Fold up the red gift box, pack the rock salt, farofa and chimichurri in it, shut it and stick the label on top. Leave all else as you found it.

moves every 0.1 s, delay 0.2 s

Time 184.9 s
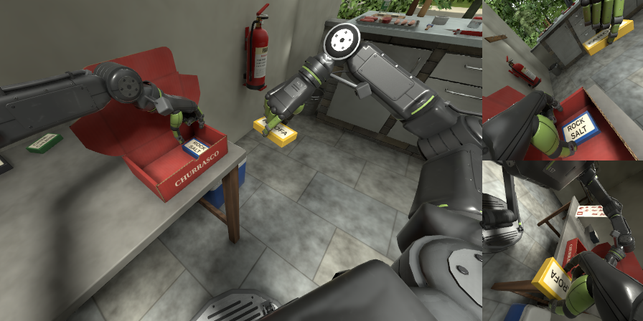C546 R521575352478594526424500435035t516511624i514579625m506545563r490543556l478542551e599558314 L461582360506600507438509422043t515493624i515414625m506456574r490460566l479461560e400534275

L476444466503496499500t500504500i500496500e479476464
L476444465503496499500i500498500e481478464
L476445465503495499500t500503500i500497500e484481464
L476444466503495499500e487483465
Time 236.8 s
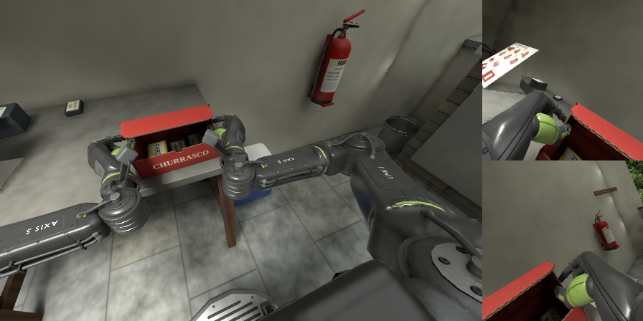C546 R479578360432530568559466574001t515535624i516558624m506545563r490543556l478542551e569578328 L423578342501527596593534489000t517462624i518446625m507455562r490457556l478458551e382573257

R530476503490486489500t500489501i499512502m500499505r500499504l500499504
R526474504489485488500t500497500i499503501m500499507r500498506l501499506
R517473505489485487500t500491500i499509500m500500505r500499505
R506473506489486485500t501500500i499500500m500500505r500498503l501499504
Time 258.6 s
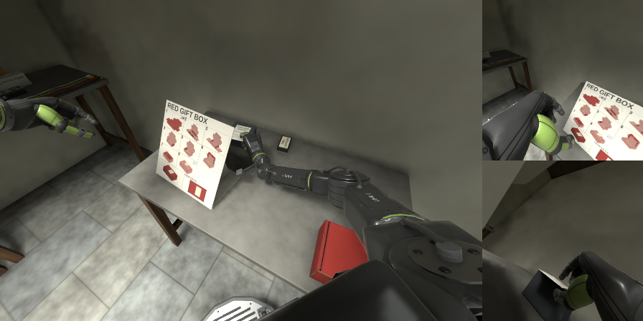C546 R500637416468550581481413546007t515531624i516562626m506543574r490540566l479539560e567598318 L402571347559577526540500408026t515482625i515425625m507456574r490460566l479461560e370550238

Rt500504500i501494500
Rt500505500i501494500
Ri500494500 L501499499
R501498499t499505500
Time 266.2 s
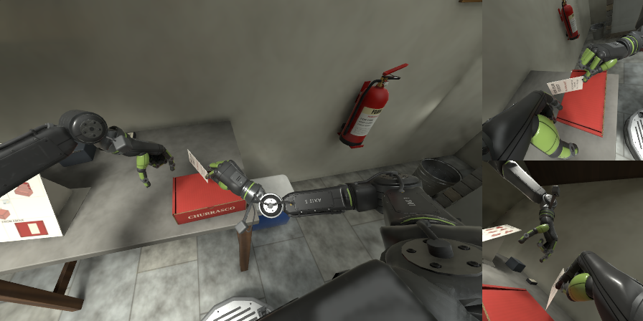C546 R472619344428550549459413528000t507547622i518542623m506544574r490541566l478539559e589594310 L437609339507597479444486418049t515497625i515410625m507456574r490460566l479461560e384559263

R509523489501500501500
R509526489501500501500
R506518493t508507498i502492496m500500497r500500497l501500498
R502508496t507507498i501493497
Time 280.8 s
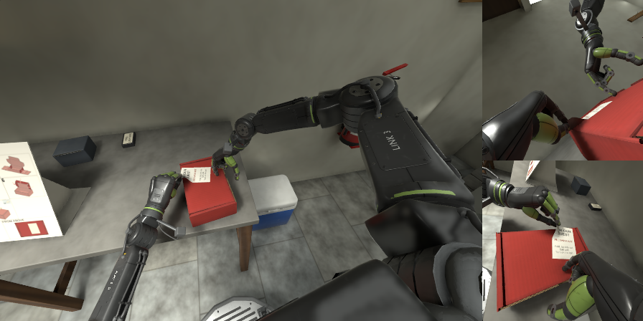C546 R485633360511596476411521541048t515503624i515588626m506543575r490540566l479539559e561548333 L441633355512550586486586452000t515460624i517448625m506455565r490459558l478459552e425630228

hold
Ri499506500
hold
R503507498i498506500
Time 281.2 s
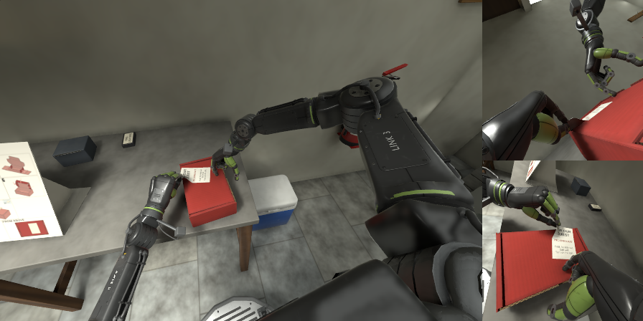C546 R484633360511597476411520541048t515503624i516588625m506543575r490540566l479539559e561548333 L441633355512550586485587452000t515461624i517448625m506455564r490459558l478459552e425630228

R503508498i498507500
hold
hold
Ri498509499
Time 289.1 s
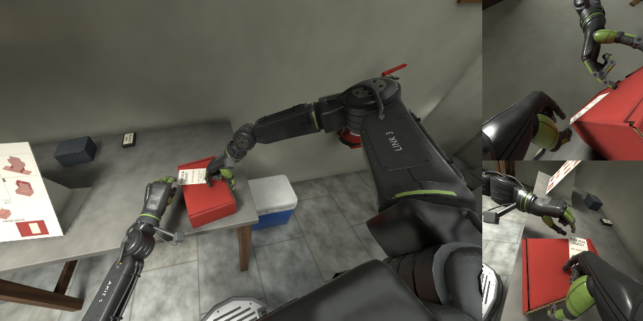C546 R480634349508598480405513528049t515502624i515589625m506543575r490540566l479539559e562549333 L438637351505556583487582445010t515471624i515435625m506456574r490460566l479461560e421630225

L504494506496500501500
L500492503493500501500
L499491503491501501500t501498500
L499492503490501500500t501496500i500502500l500500499e455467522
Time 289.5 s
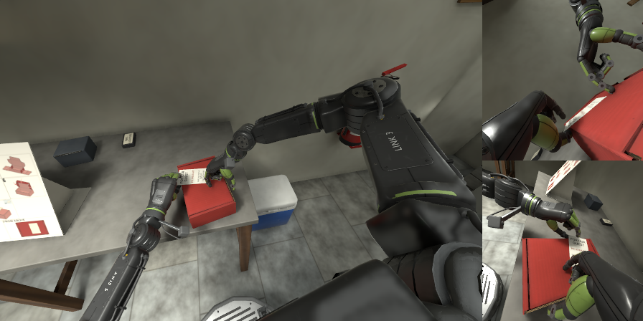C546 R480634349508598480405513528049t515502624i515590625m506543575r490540566l479539559e562549333 L440636354504559581487581442013t514473624i515434625m506456574r490460566l479461560e416628229

L499493503489500500500t502492499i501506499m500500497r500500497l500500498e463468523
Ri499516498 L500494503489500500500l500500497
L501495503490500500500t501498500i500498501m500500501r500500501l500500501
Ri499517497 L502496503491500500500i499496501r500500502
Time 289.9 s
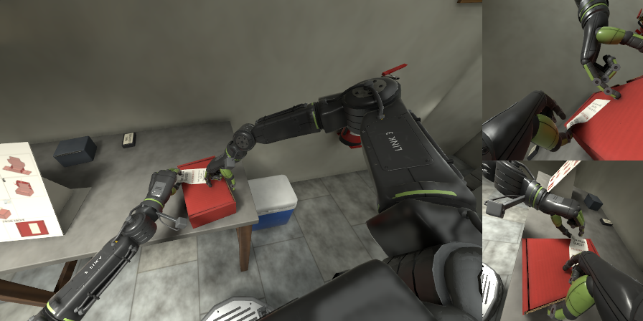C546 R480634348508598480405513528049t515502624i515590625m506543575r490540566l479539559e562548333 L441633355504571570486570430009t515472624i516438625m506456572r490460564l479461559e396612240

L504498502493500499500t501499500
L506499502494500498500t502497500
Ri499518496 L507499502494500498500t503496499
L506499502t505496499
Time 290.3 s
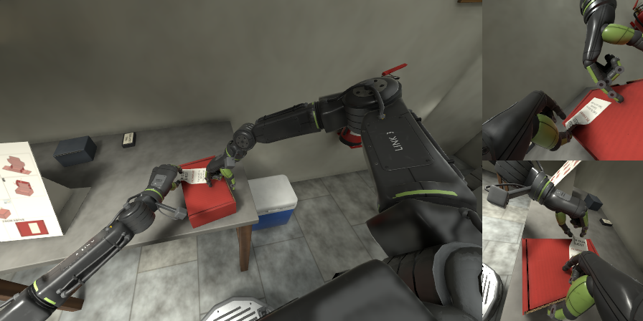C546 R480634349508598480405513528049t515502624i515589626m506543575r490540566l479539559e562548333 L441632356504578562486562423012t513473625i515435626m506457574r490460566l479461560e393607244

L505500501498501499500t507496499
Lt508496500
Ri500519495 L503500500t509497500
Ri500520495
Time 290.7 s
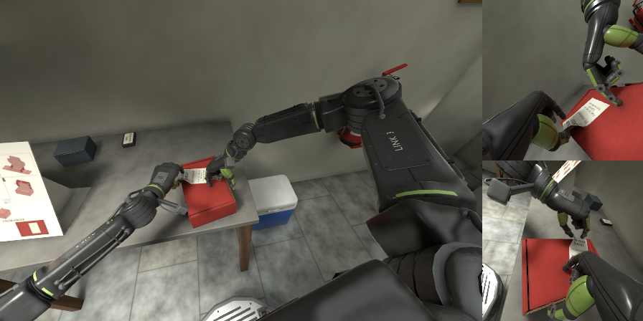C546 R480634349508598480405513528049t515502624i515589626m506543575r490540566l479539559e563548333 L443632356505582557487557419010t510471624i515435626m506456574r490460566l479461560e392604248

L502500500499499497500t505496499i500504499l500500499
L499501500495495492500t504491498i501509498m500500498r500499498l500500498
L497501501492492488500t504486496i502514495m500500497r500500497l501500497
L495500501492492487500t504480493i503519492m500500497r500500497
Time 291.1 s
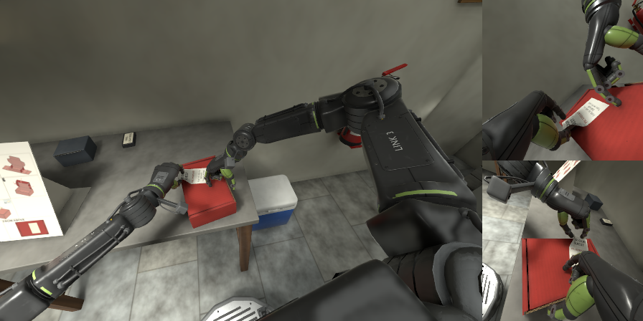C546 R481634349508598480405514528049t515502624i515590625m506543575r490540566l479539559e563548333 L443632356506583555490556418007t513469624i515437625m506456574r490460566l479461559e392604248

L495500500493493489500t503487495i502511495m500500497r500500497l501499497
L496499499496495493500t503485494i502512495m500500497r500500497e498496501
R500511498i498519497 L496500499m500500497r500500497l500500498e498497500
R500512498 L496500498t502484494i502513495m500500497r500500497l500500498e498499498
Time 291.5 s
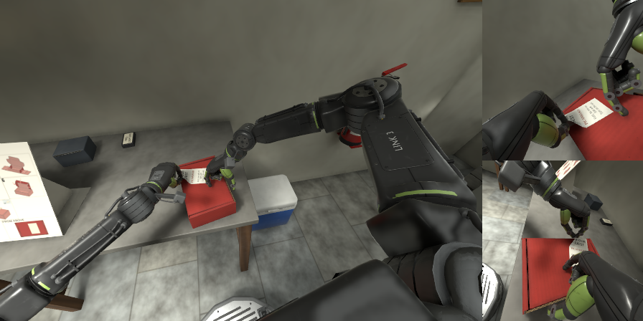C546 R480634348508598480405514528050t515502624i516591625m506543575r490540566l479539559e562548333 L442633355515587547508546412000t515460622i517448622m507456570r490460562l479460556e392603249

R500513498 L498502497i503514494m500500497l500500498e499501497
R501515499i499518495 L498502497499500500500t502484493i503515493m500500497r500499497l500499498e499501498
R500515499i499517495 Lt502483493i503516493m500500497l500499498
L497502500m500500497
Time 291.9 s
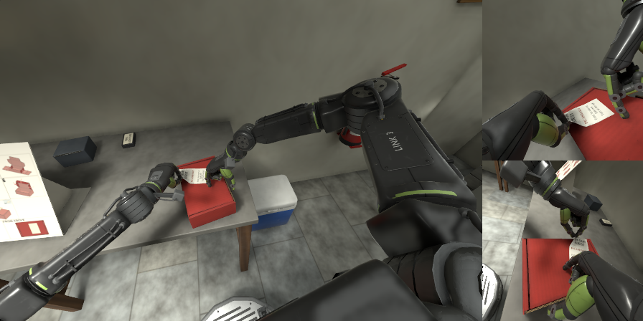C546 R480634349507598480405513528050t515502624i515592626m506543575r490540566l479539559e562549334 L441633355515587547509546412000t515459622i517449622m507456567r490460559l479460553e391603248

Lm500499498r499499499l500499499
hold
hold
L501498500502505505500t502482492i503516492r500498499
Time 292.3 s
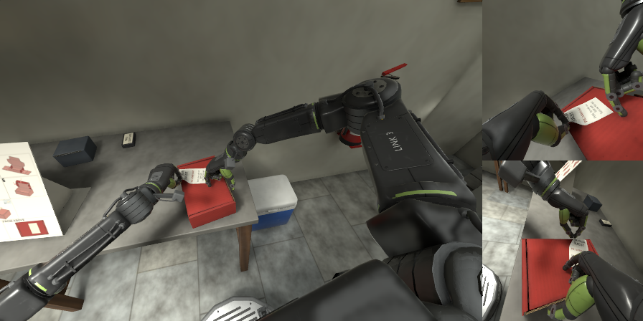C546 R480634349507598480405512528049t515502624i515590626m506543575r490540566l479539559e562549333 L441633355516587546509546411000t515460622i518449623m507455563r490459556l478459551e391603248

Ri499518496 L503496500504510511500
L504496500504512514500
L505496500504511513500
L505496500503511512500
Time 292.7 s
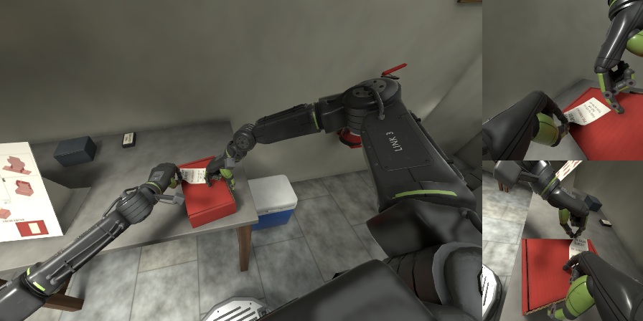C546 R480634349507598480405512528049t515502624i515590626m506543575r490540566l479539559e562549333 L442632355512587548499549413000t515459622i517449623m507455563r490457556l478459551e390602249

L505496501500511511500t502481492i503517492
L505497501498510509500
Ri500519495 L504498501496509508500
L504498502495509508500t502481492i503519491
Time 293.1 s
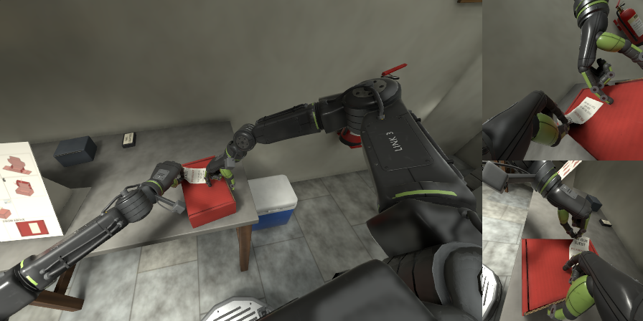C546 R480634349507598480405512528049t515502624i515590625m506543575r490540566l479539559e562549334 L444631355503586550476549417000t515459622i517449623m507455563r490457556l478459551e388596252

L504498502496509508500
L503498501497507507500
Ri499518497 L502497500497505505500
L501496499498503503500
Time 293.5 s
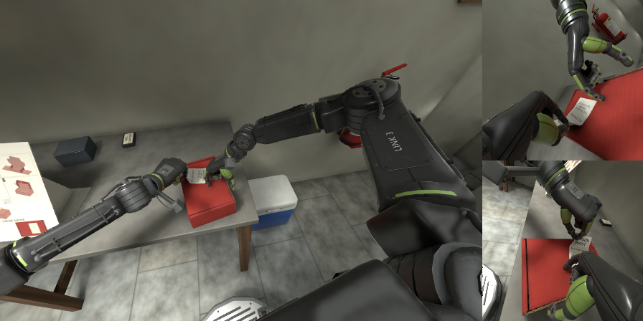C546 R480634349507598480405513528050t515502624i515591624m506543575r490540566l479539559e562549333 L446630355499589545459541418000t515460623i517450623m507455563r490457556l478459551e386587257

L499495498499501502500
L499496498
Ri499518497 L499496498499500501500
L499495498
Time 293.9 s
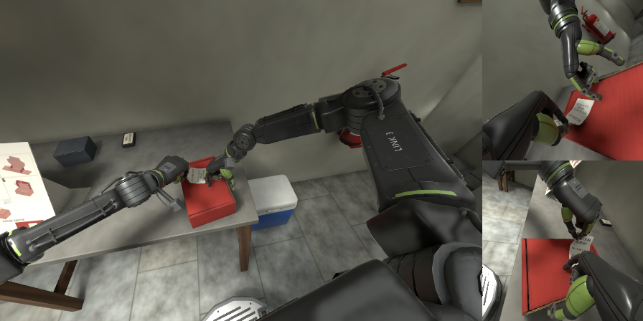C546 R480634349507598480405512528050t515502624i515591625m506543575r490540566l479539559e562549333 L447628354495590543453536420000t514460623i517450624m507455563r490457556l478459551e386582259

Ri499518497 L498495498500500501500
hold
Ri499517497
L497499499
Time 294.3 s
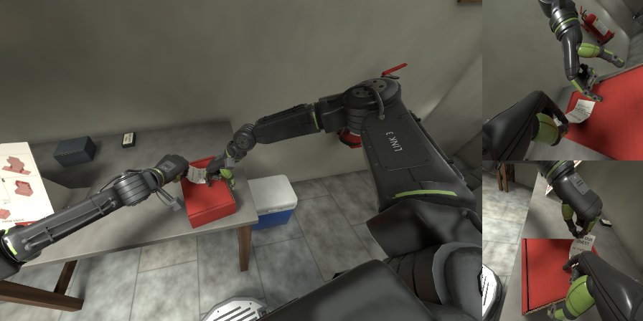C546 R480634349507598480405512528049t515502624i515591625m506543575r490540566l479539559e562549333 L447626353494590543452535420000t514460623i517449624m507455563r490457556l478459551e385581259

hold
L498499499500500501500
Ri498518496 L500497499504504504500
L503494498508508507500
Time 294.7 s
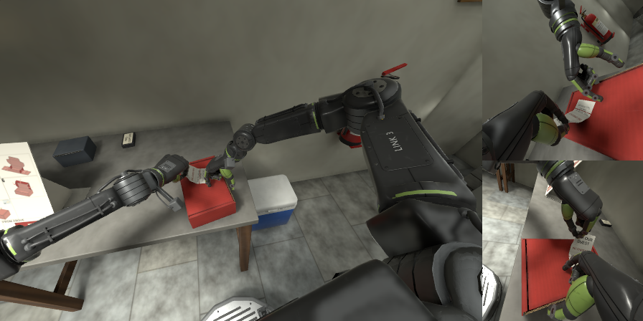C546 R480634349507598480405512528049t515502624i515590626m506543575r490540566l479539559e562549333 L447626353494590543452535420000t514460623i517449624m507455563r490457556l478459551e385581259

L504494498509510508500
L504493499510510508500e497496498
L503493499509510509500e497495499
L502494500507509510500e498494501
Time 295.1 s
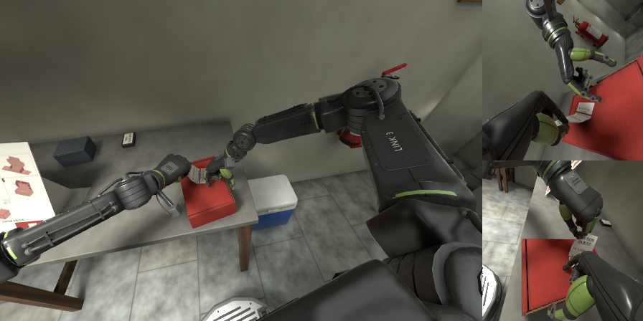C546 R480634349507598480405512528049t515502624i515590626m506543575r490540566l479539559e562549333 L449625353491585552441538428000t514460623i517450624m507455563r490457556l478459551e385582259

Ri499518496 L503497501506508510500e500494503
L503497501505507509500
L501497501503504506500
Ri499518496 L499497500502502504500
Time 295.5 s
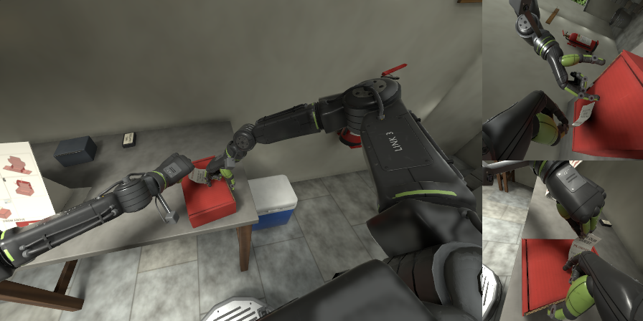C546 R480634349507598480405512528049t515502624i514591625m506543575r490540566l479539559e562549334 L451622354487576564425535443000t513459623i517450624m507455563r490457556l478459551e384579260

L498496500t505482492i504519489
L497496501501500502500
L498496501501501502500
L498497500501501502500
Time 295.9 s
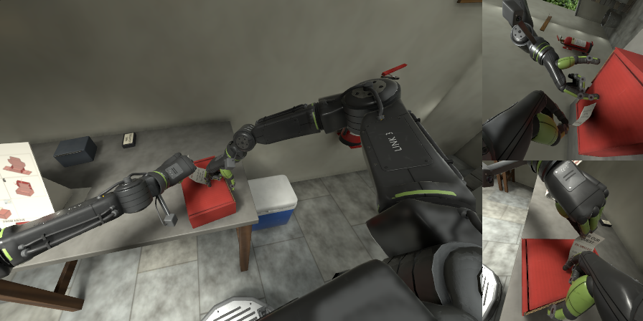C546 R480634349507598480405512528049t515502624i515591625m506543575r490540566l479539559e562549333 L451621354485573566422532446000t513459623i517450623m507455563r490457556l478459551e384578260

L498498501
hold
Ri500518496
hold
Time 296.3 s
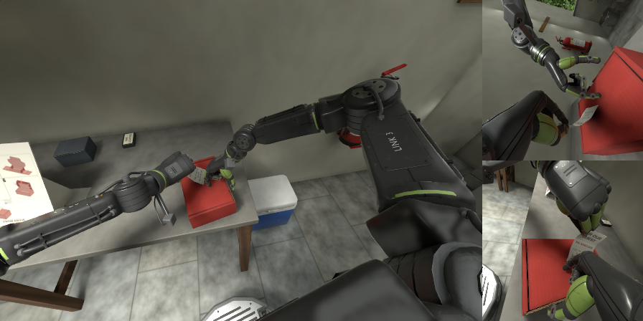C546 R480634349507598480405512528050t515502624i515591625m506543575r490540566l479539559e562549334 L451619354483572568421531447000t513459623i517450623m507455563r490457556l478459551e384577260

hold
hold
L498501501
L497501501
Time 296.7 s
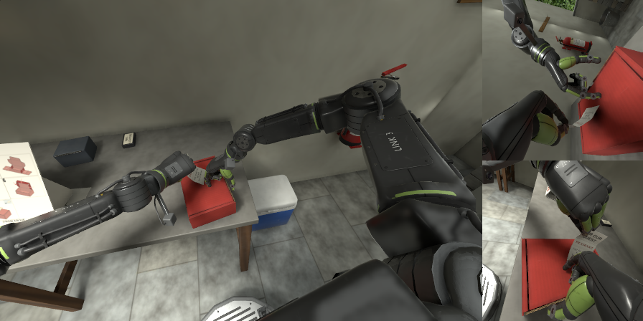C546 R480634349507598480405512528050t515502624i515591625m506543575r490540566l479539559e562549333 L451619354483572568421531447000t513459623i517450623m507455563r490457556l478459551e384577260

hold
hold
hold
L496499500504500495500t505484494i503516492
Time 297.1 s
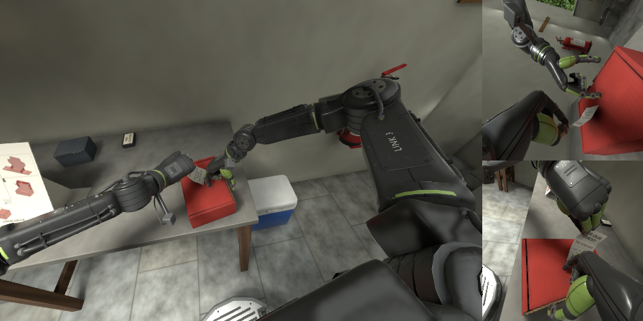C546 R480634349507598480405512528050t515502624i515591625m506543575r490540566l479539559e562549333 L451619354483572568421531447000t513459623i517450623m507455563r490457556l478459551e384577260

L493497499507500490500t506487495i503514493
L491498497508499488500t505488496i502512494
Ri499517497 L491497497508498488500t505489496i502511494
L493497498507496488500t505490496i502510495
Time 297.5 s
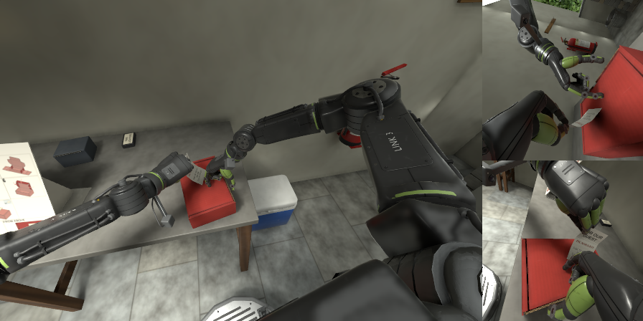C546 R480634349507598480405512528050t515502624i515591625m506543575r490540566l479539559e562549333 L449618354489568572424541450000t514459623i517450623m507455563r490457556l478459551e382585253

L494495498506494487500
L494495498505492487500t504491497
L494496497505492487500i502510496
L495496496505493487500i502509496
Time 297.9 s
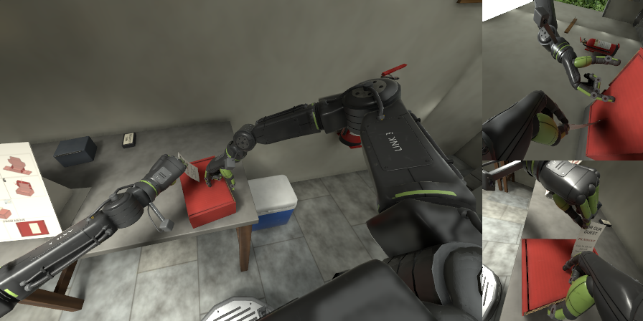C546 R480634349507598480405512528049t515503624i515591626m506543575r490540566l479539559e562549334 L447616353496562578437559450000t514460623i517450623m507455563r490457556l478459551e386599244

L496496495505493487500
Ri499518495 L496496494505494488500e520528481
L497498493505495488500e522527480
L497498493506495488500e527528479
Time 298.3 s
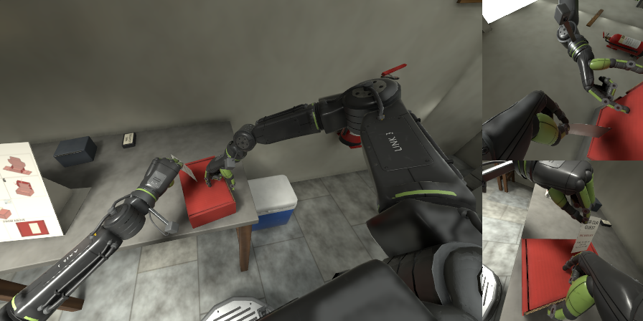C546 R480634349507598481405512528049t515503624i515591626m506543575r490540566l479539559e562549334 L446614350499557582456573449000t515460623i518450623m507455563r490457556l478459551e394612235

L498497493506495487500
L497497493506494487500
L497498493505495489500
Ri500517497 L498500496503497493500
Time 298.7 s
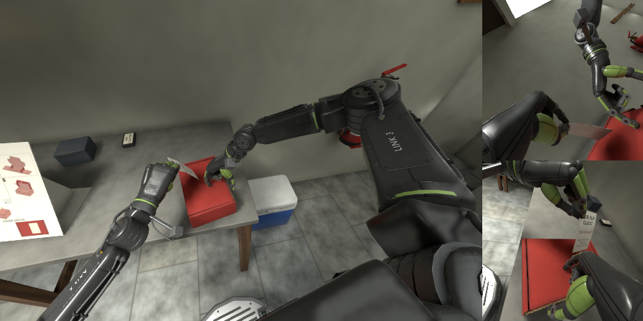C546 R480634349507598480405512528050t515502624i515591625m506543575r490540566l479539559e562549334 L445612347503550587474584453000t515460623i518450623m507455563r490457556l478459551e407624226

Ri500516497 L498500500
Lt504492498
hold
hold
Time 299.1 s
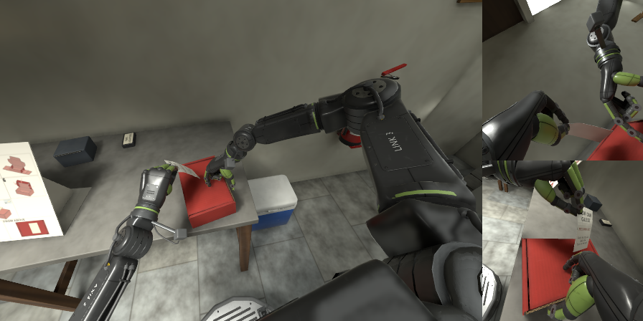C546 R480634349507598480405512528050t515502624i515592625m506543575r490540566l479539559e562549334 L445611345503546589483588455000t515460623i518450623m507455563r490457556l478459551e413627223

hold
R501505499i500515497
R502497499
R505488504498501495500i500511498
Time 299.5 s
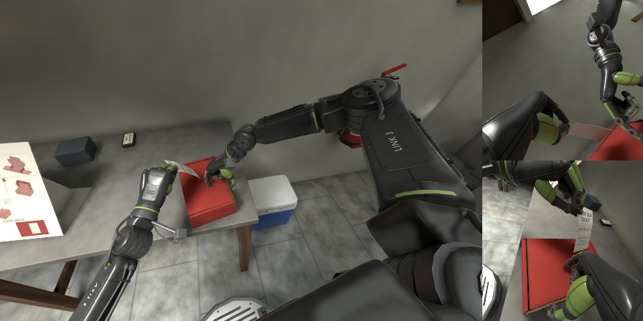C546 R480634349507598480405513528050t515503624i515592625m506543575r490540566l479539559e562549334 L445611345503546589483588455000t515460623i518450623m507455563r490457556l478459551e413627223

R511478511499503496500i500497501
R524473521499506496500i500487503e514486495 L502499497
R533474528499509496500i500486503e518489494 L505500497502501500500
R527482523499507497500e514493495 L510503498504504501500
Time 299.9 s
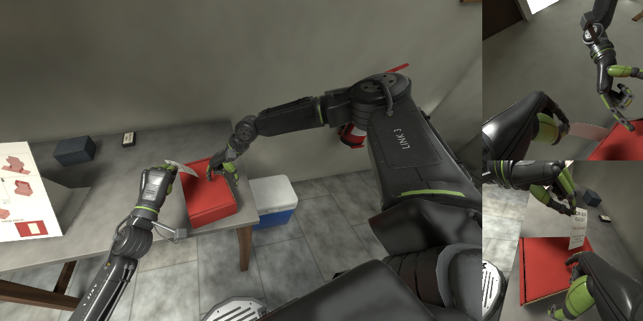C546 R487627353512597477407519532054t515503624i515600624m506543575r490540566l479539559e567544331 L446611345503546589483588455000t515460623i518450623m507455563r490457556l478459551e414627222

R515490513499504498500 L515506499506507502500
R505495505 L517508499507508501500
L517508498507508501500
L517507498507508501500
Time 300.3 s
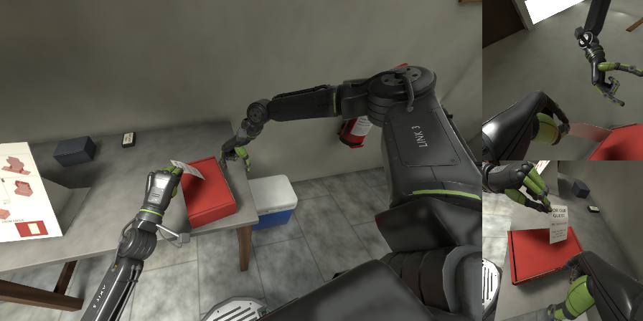C546 R494621360513596475410522538050t515503624i515591626m506543575r490540566l479539559e571542330 L451614345511539591478591464000t515460623i518450623m507455563r490457556l478459551e422630220

L517507498508509501500
L518507498508509501500
L516507498507508501500
L510504499
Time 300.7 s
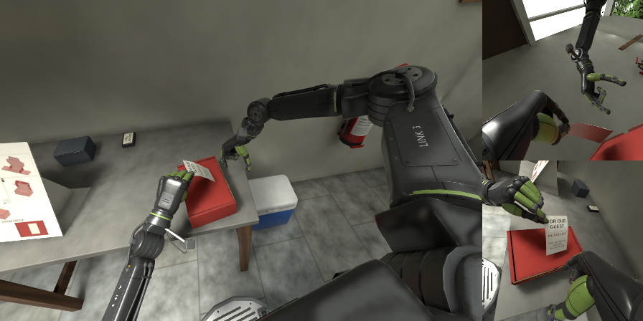C546 R494621360513596475410522538050t515502624i515591626m506543575r490540566l479539559e571542330 L458616344520530593473593476000t515460623i518450623m507455563r490457556l478459551e430632221

hold
hold
hold
hold
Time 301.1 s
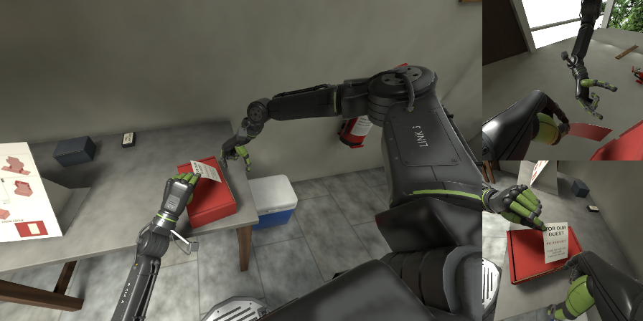C546 R494621360513596475410522538050t515502624i515591626m506543575r490540566l479539559e570542329 L462618344525526593471594481000t515460623i518450623m507455563r490457556l478459551e434633222

hold
L500498498500500501500
L500498497
hold
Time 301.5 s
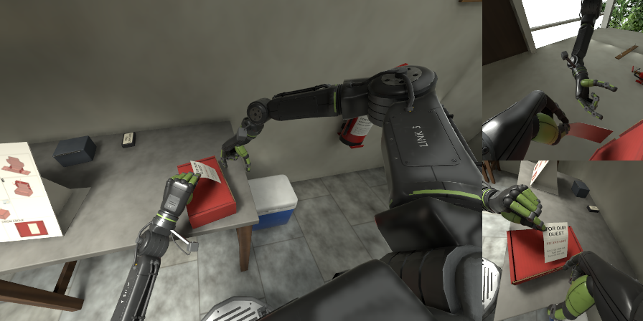C546 R494621360513596475410522538050t515502624i515591626m506543575r490540566l479539559e570542330 L462618344525526593471594481000t515460623i518450623m507455563r490457556l478459551e434633222

hold
hold
L500502499t505491497
L499505499501500500500
L499506499
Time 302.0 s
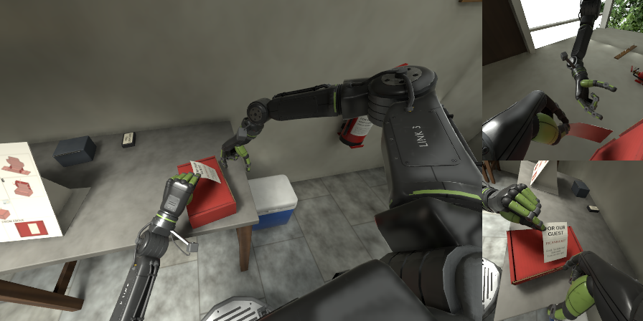C546 R494621360513596475410522538050t515502624i515591626m506543575r490540566l479539559e570542330 L462618344525527593470594481000t515460623i518450623m507455563r490457556l478459551e434633222

L499506498
L498506498
L496506498499499500500
L494506497497498500500
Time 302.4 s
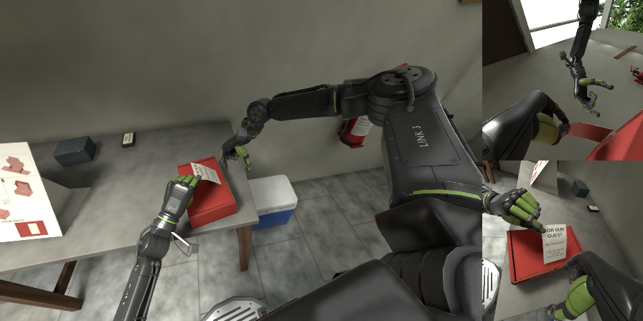C546 R494621360513596475410522538050t515502624i515591626m506543575r490540566l479539559e570542330 L462620344525526593470594482000t515460623i518450623m507455563r490457556l478459551e436633221

L494506496496497499500
L494507496496497498500
L494508497495496496500
L495507497495495495500
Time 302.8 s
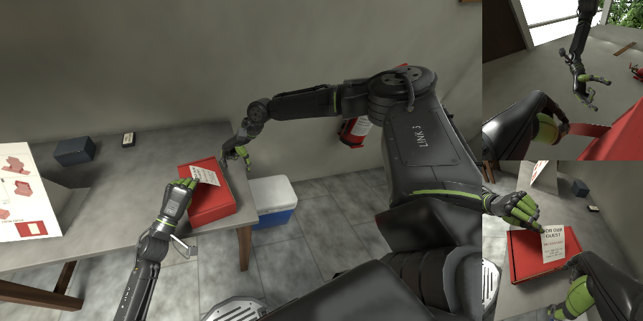C546 R494621360513596475410522538050t515502624i515591626m506543575r490540566l479539559e571542330 L460624343523529593471593478000t515460623i518450623m507455563r490457556l478459551e436633220

R499500498 L496507497495495494500
R494502497 L497507498494495493500
R489504494 L497507499493494491500
R484505493 L498507499492493490500
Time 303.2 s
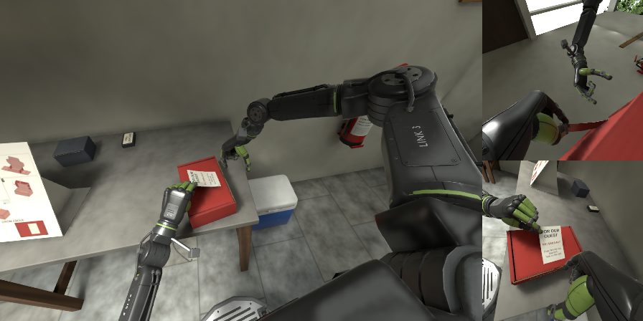C546 R494622360513596475410522538050t515502624i515591626m506543575r490540566l479539559e570542330 L458628342518535592481593468000t515460623i518450623m507455563r490457556l478459551e439634216

R482507491 L498506499492493490500
R482507491 L498504499492494489500
R484506492 L498504500491494488500
R490503495 L499503500490494489500
